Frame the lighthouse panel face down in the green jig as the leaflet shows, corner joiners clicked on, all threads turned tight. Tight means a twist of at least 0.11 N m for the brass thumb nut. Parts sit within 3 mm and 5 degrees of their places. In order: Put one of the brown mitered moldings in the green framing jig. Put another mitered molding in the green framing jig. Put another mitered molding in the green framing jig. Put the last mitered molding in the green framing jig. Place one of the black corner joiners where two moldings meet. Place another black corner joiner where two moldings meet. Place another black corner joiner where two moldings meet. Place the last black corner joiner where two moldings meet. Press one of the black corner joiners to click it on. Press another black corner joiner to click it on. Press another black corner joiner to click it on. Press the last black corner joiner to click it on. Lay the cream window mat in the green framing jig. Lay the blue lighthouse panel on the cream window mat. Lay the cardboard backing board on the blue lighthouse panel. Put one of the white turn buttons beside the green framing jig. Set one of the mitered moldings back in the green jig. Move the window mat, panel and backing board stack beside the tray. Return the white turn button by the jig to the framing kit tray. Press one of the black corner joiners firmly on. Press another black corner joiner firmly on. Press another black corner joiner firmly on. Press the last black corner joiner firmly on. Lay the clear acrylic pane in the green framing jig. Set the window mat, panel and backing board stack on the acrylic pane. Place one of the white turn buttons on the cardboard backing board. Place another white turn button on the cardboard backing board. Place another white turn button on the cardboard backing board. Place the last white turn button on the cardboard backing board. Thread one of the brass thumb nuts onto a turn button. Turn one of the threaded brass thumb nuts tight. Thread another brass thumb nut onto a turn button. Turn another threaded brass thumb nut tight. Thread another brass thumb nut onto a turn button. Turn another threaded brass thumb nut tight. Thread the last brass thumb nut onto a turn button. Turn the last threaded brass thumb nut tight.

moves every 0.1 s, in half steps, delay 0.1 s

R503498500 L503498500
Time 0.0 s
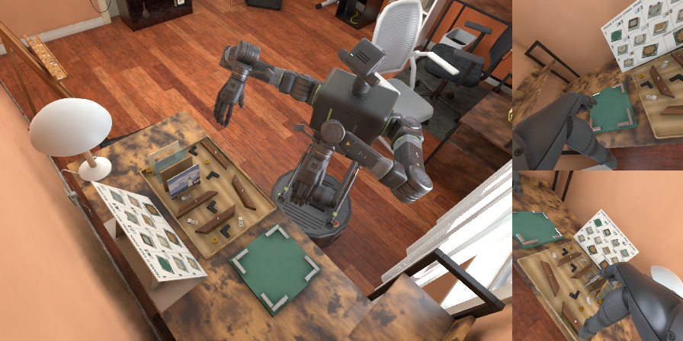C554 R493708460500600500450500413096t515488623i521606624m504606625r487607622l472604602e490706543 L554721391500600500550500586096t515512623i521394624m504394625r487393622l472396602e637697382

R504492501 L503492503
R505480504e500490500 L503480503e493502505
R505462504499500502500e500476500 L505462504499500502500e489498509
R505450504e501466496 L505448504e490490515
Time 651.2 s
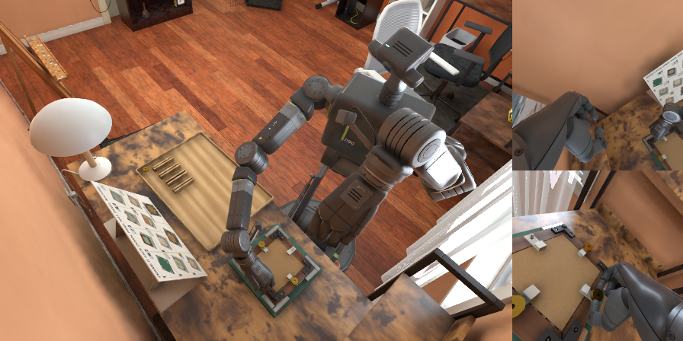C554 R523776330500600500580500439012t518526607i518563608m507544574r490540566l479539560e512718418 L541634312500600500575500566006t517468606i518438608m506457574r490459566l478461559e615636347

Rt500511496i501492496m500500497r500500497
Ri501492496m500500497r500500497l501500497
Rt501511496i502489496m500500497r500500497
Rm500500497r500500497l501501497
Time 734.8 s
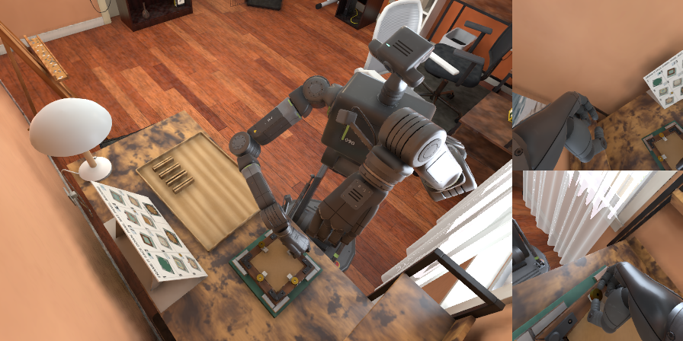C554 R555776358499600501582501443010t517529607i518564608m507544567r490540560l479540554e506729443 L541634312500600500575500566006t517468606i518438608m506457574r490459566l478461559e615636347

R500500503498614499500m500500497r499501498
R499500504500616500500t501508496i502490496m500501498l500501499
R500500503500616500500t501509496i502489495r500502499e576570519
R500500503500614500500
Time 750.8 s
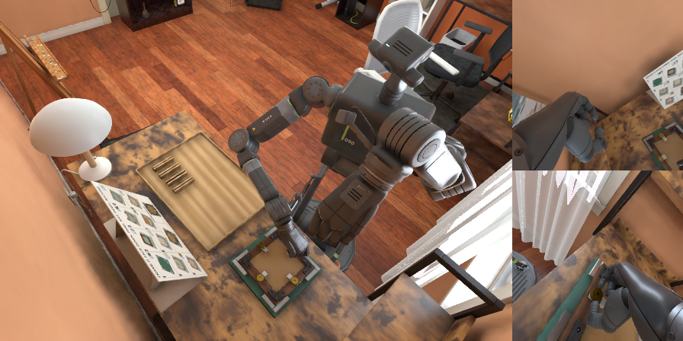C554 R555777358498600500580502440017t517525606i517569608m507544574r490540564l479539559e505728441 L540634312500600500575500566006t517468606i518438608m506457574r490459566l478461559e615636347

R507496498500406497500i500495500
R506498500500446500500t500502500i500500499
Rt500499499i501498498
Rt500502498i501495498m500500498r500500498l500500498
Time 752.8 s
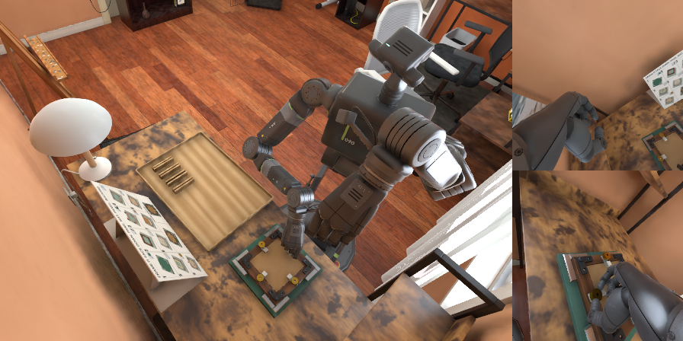C554 R555776359501600501468501405010t517529607i518564608m507545564r490543557l478541551e527749448 L541634312500600500575500566006t517468606i518438608m506457574r490459566l478461559e615636347

R503500503499584502500t501504498i501495498e572524460
R503498503499542502500t500499500i499500500m500500501r500500501
R500498503502482501500i500501500m500500501r500500501
R500498500502430501500t500498500i500502500
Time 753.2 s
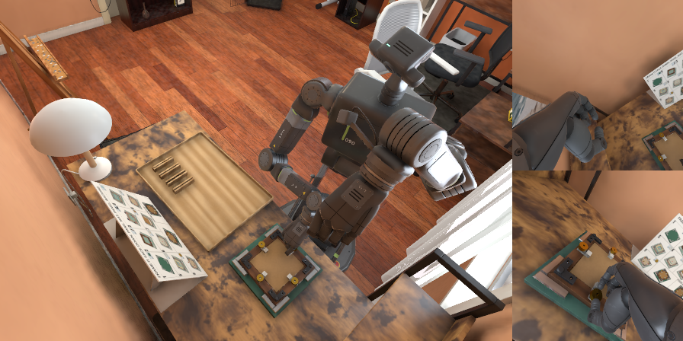C554 R555776359500600500430500429011t517529607i518564608m507545564r490543557l478541551e535752444 L541634312500600500575500566006t517468606i518438608m506457574r490459566l478461559e615636347

R500498500500398500500t500497500i500502500e402456539
R500496500497388500500t500496500i500504500
R500496500498384499500t500498500m500499503r500500502l501499502
R501496498498386499500m500499506r500498504l501498505
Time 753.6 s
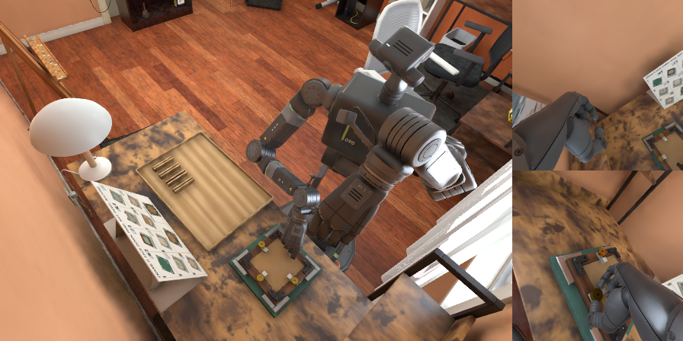C554 R555776359499600501491501400017t517525607i518568608m507545564r490543557l478541551e516742450 L541634312500600500575500566006t517468606i518438608m506457574r490459566l478461559e615636347

R503496497498388499500m500499507r500500504l500499504
R503496497498390499500m500500506r500498505
R503494497498392499500m500500504l500500502
R503494497498392499500r500499503e492464440
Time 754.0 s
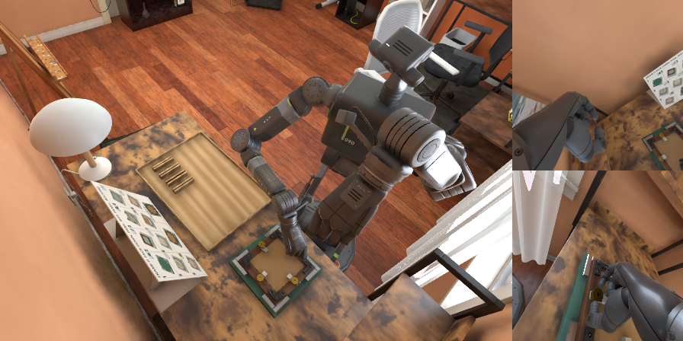C554 R555777359499600501562501422017t517525607i518569608m507544572r490541563l478540556e505729444 L540634312500600500575500566006t517468606i518438608m506457574r490459566l478461559e615636347

R504496498500390497500t500505500i500495500m500500502r500500502l501499504
R506498500501390498500
R506496500500410500500i500495500
R506498500500450500500t500502500i500499500
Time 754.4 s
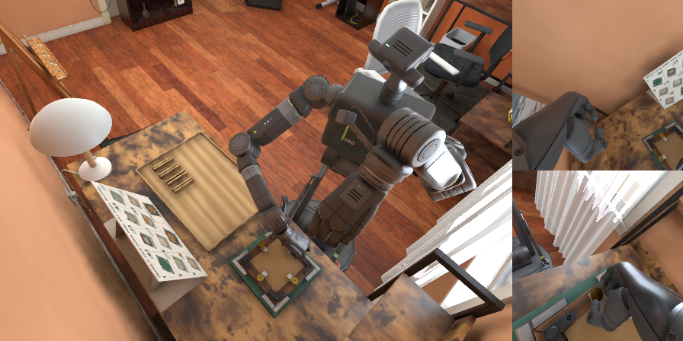C554 R556776358500600500599500485011t517528607i517565608m507544574r490540566l479539560e508724430 L540634312500600500575500566006t517468606i518438608m506457574r490459566l478461559e615636347

Rt500500499i501498499m500500499l500500499
R502500501t500502498i501496498m500500498r500500498l500501498
R502500501500500500500t500503498i501495498m500500497r500500497
Rm500500497l500501498
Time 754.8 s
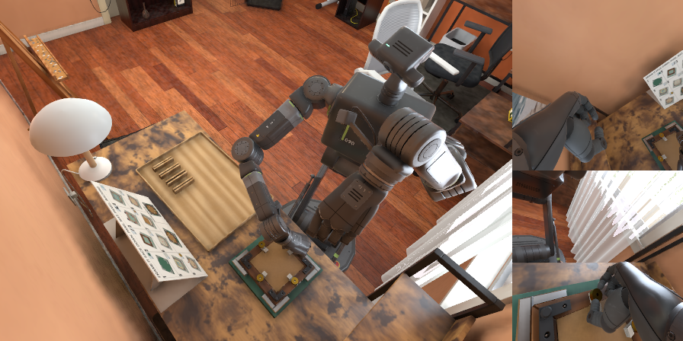C554 R556776358500600500600500498010t518528606i518564607m507544573r490540565l479539558e509724428 L541634312500600500575500566006t517468606i518438608m506457574r490459566l478461559e615636347

Rm500500497r500501498l500500498
R502500501500508500500t499503499
R502500501500544500500t499504498i500495498r499500499
R500500500500584500500
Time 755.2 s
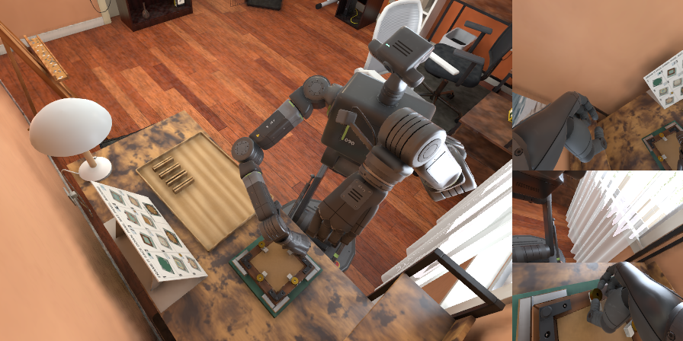C554 R556776358500600500600500494010t518529606i518564608m507544570r490541562l479540556e508725431 L541634312500600500575500566006t517468606i518438608m506457574r490459566l478461559e615636347

R499500502500606500500m500500499r500500498l500501499
R500500503500608500500e495536575
R500500503498608499500e515548568
R502500501498610499500
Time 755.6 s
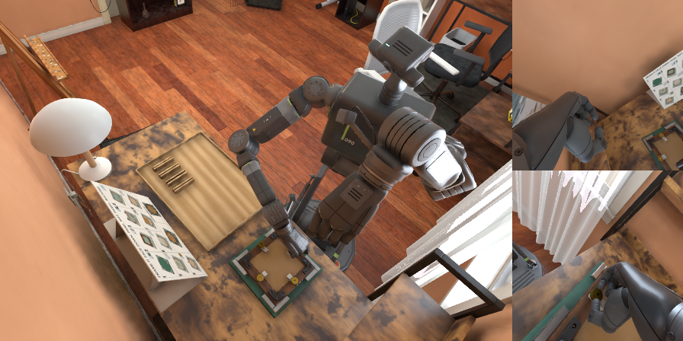C554 R555776358499600501573501432010t517529606i518564608m507544569r490541561l478540555e506731445 L541634312500600500575500566006t517468606i518438608m506457574r490459566l478461559e615636348

R500500503498612499500
R500500503500616500500
R500500503500616500500
R500500503499616502500
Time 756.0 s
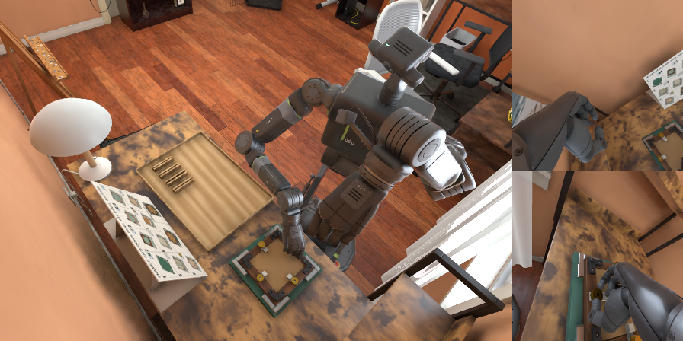C554 R555776359500600501515501401010t517529606i518564608m507544569r490541560l478541555e513740450 L541634312500600500575500566006t517468606i518438608m506457574r490459566l478461559e615636347

R500500503499616502500
R500500503502614501500t502503499m500500499l501500499e603544455
R502498504502582501500t501501500i500498500l500500499
R503498503500538503500t501500500i500501500m500500501l500500501e525506477
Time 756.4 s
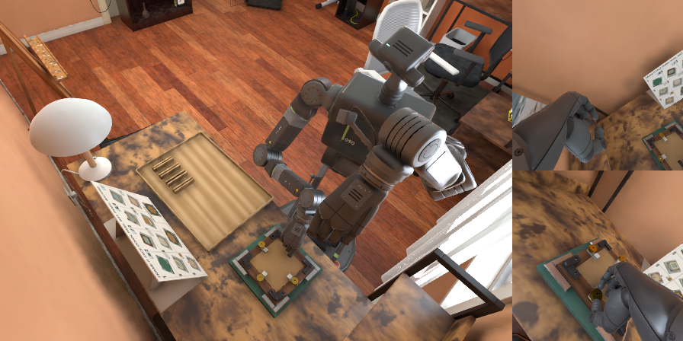C554 R555776359501600500441501419010t515529606i518564607m507544568r490541560l478541555e533751445 L541634312500600500575500566006t517468606i518438608m506457574r490459566l478461559e615636348

R502498501499480502500t500498500m500500501l500500501
R500498500500432500500t500497501i500502500
R499496502500404500500t500497500i500503500
R500496500499396502500t499497500i499504500e404448533
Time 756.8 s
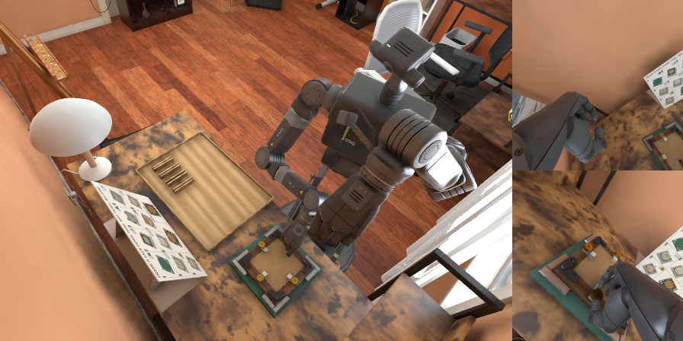C554 R555776359500600500445500417012t516528607i518566607m507544569r490541560l478540555e530750445 L541634312500600500575500566006t517468606i518438608m506457574r490459566l478461559e615636348

R501496498497396500500t500498499m500500502r500500502l500500501
R501496498498398499500t501499500m500500504r500499503l501499503
R501496498498396499500
R503494497498396499500m499500503r500500502l501499502
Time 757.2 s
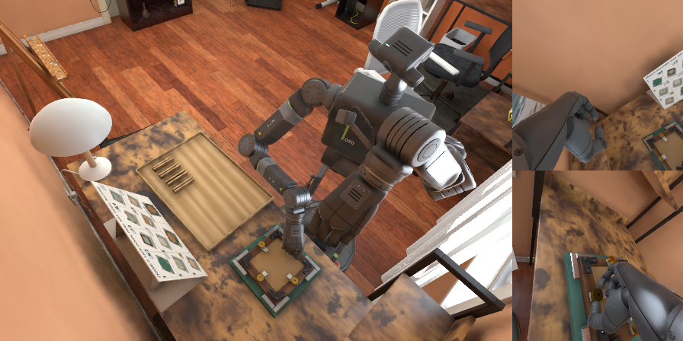C554 R555777359499600501521501402017t516525606i517569607m507544572r490540563l479540557e510736449 L540634312500600500575500566006t517468606i518438608m506457574r490459566l478461559e615636348

R503496497498396499500r500500502
R503496497498398499500m500500501r500500502l500500501
R504496498500398497500e500470439
R504494498500398497500r500500501
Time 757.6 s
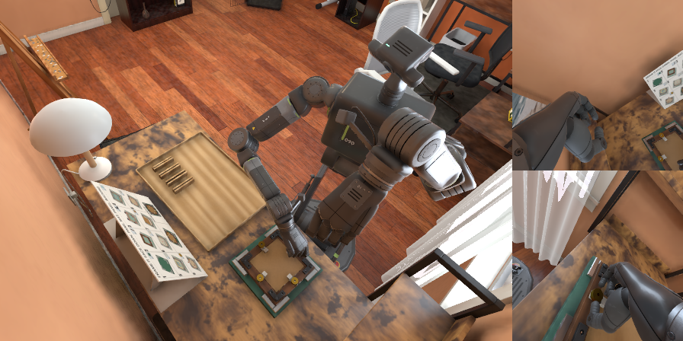C554 R555777358499600500580501439017t517525606i517570608m506544574r490540565l479539559e505726440 L540634312500600500575500566006t517468606i518438608m506457574r490459566l478461559e615636347

R504494498498428499500
R503496500500466500500
R503498503
hold
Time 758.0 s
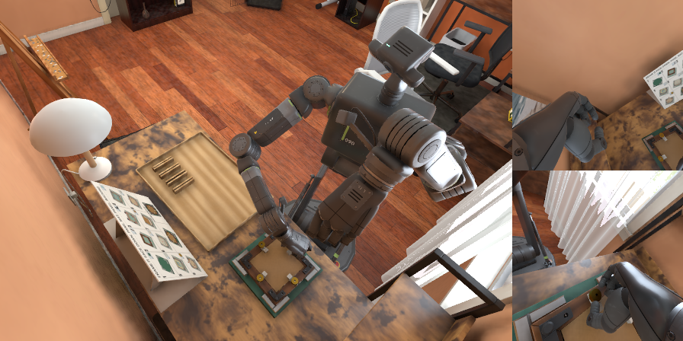C554 R556776358500600500597500477017t517525606i517570608m506544574r490540566l479539559e507725433 L541634312500600500575500566006t517468606i518438608m506457574r490459566l478461559e616636347

hold
R502504501
R502508501t500503500i500497500
Rt501505500i501495500
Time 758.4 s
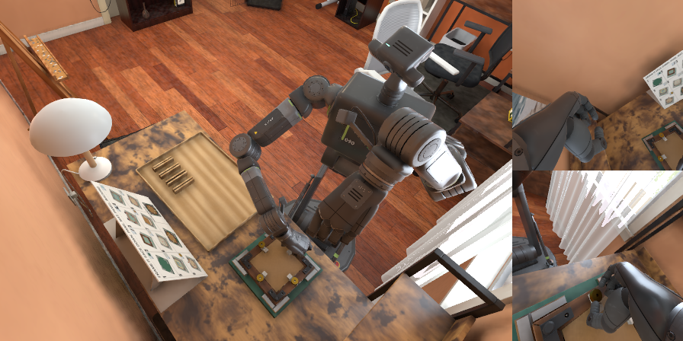C554 R556777358500600500597500476017t517525606i517569608m506544574r490540566l479539559e507725433 L541634312500600500575500566006t517468606i518438608m506457574r490459566l478461559e615636347

hold
Rt500498500i501495500
Ri500495500
Rt500501499i500498499
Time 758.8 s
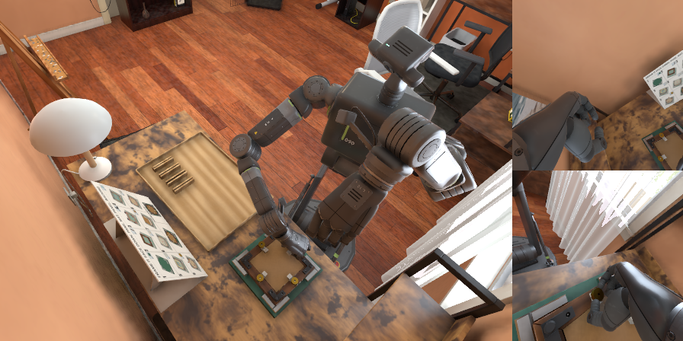C554 R556777358500600500597500476012t517527607i518565608m506544574r490540566l479539559e507725433 L540634312500600500575500566006t517468606i518438608m506457574r490459566l478461559e615636347

Rt501510496i501492495m500500498r500500498l500500498
Rt502517493i503487492m500500497r500500497
Rt502517493i503485491m500500497l501500497
Rt502518492i503482490m500500497r500500497
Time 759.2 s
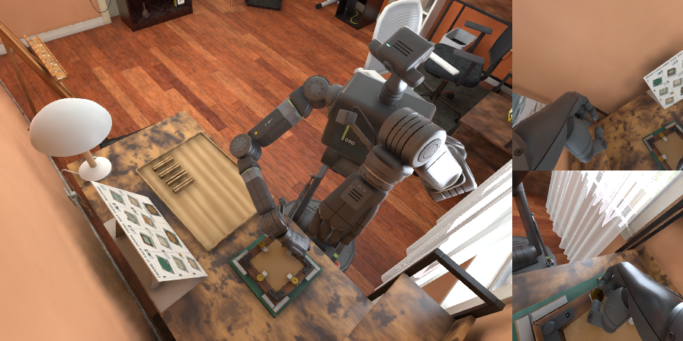C554 R556777358500600500597500476010t517528606i518563607m506544572r491540563l479539557e507725433 L541634312500600500575500566006t517468606i518438608m506457574r490459566l478461559e615636347

Rt502518492m500500497r500500497l501501498
R502500501i503482490m500500497l500500498
R503500503500504500500m500500497r500500497l500500498
R500500503500528500500
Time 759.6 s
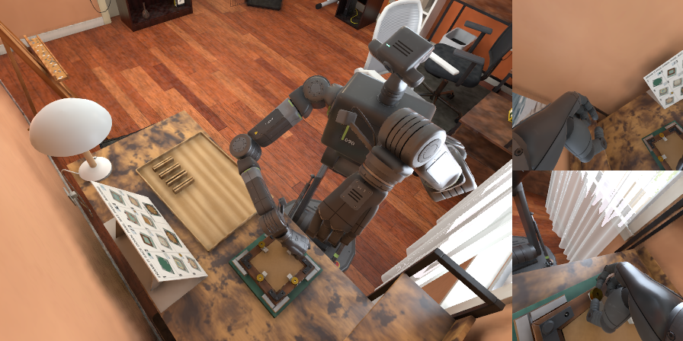C554 R556777358500600500597500476010t518529607i519563608m507544568r491540560l479540555e507725433 L541634312500600500575500566006t517468606i518438608m506457574r490459566l478461559e615636347

R500500500500556500500t502518491m500500497r499501497l500501498
R500500500500572500500
R500500500498572499500
R500500500498550499500m500501498r500501499l500501498
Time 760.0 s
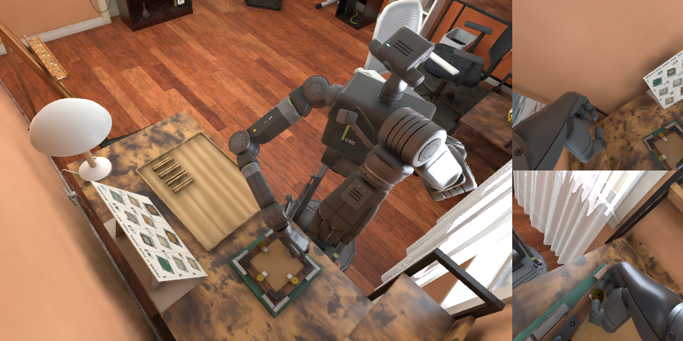C554 R556777359500600501586501449010t516529607i518563608m507544565r490541557l479541553e505727440 L541634312500600500575500566006t517468606i518438608m506457574r490459566l478461559e615636347

hold
hold
Rt505518491r500502499
hold
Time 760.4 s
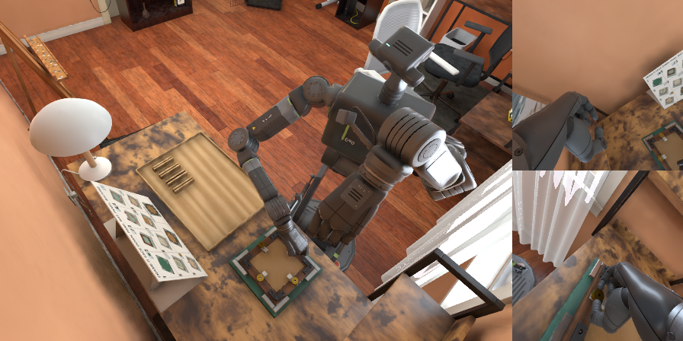C554 R556777359500600500573500432010t515529607i518564608m507545563r490542556l478542551e505728444 L541634312500600500575500566006t517468606i518438608m506457574r490459566l478461559e615636347

R498500499499516502500
R500500500500542500500
R500500500500550500500
R500500500500532500500
